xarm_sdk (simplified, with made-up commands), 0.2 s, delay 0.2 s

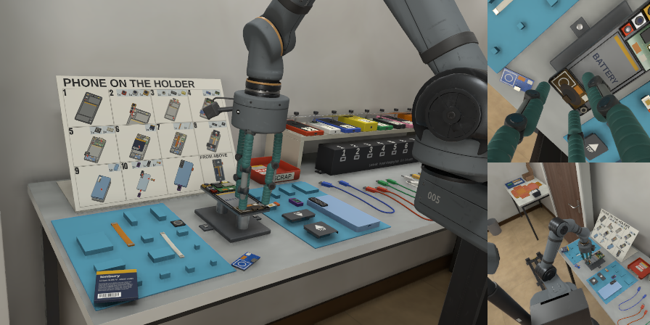R 364 -263 86, 1 -1 -100, 33 -95 1, 49. Base. Camera 647 439 390, -34 -89 -30, -94 32 10
arm.set_servo_cartesian([364.1, -263.4, 85.5, 179.3, -0.4, 19.0])
arm.set_gripper_position(326)
base.move(0.0, 0.0, 0.0)

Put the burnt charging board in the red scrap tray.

arm.set_servo_cartesian([358.6, -260.3, 83.7, 179.8, 0.1, 15.5])
base.move(0.1, 0.1, 0.0)
